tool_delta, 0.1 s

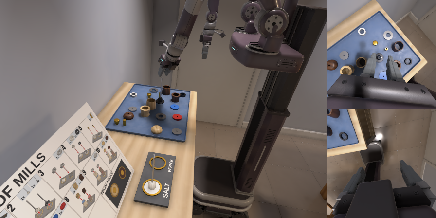R 287 367 1286, 0 100 -1, 16 0 99, 94. L 29 407 1025, -26 87 42, 86 0 52, 30. Base. Camera 1431, 4 52 85, 100 -8 0

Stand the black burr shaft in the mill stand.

R500500500 L483500531500501500500 B500500500
